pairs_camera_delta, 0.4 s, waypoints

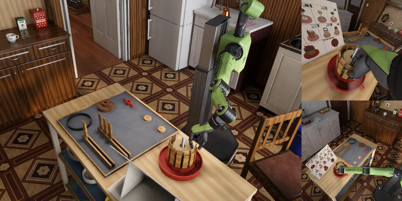R 220 223 1304, -13 92 37, -94 -23 26, 10, tips 15 29 125, 15 64 126, 7 43 70, -10 41 64. Base. Camera 1093, 3 -80 -59

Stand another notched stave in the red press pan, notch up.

position x=+1 y=-12 z=-10 rotation rx=+0.5 ry=+0.0 rz=-0.1 grip=+1 thumb thumb_x=+0 thumb_y=+0 thumb_z=+0 index index_x=+0 index_y=+1 index_z=+0 middle middle_x=+0 middle_y=+0 middle_z=+4 ring ring_x=+0 ring_y=-1 ring_z=+2 | base forward=+0 left=+0 turn_left=+0.0
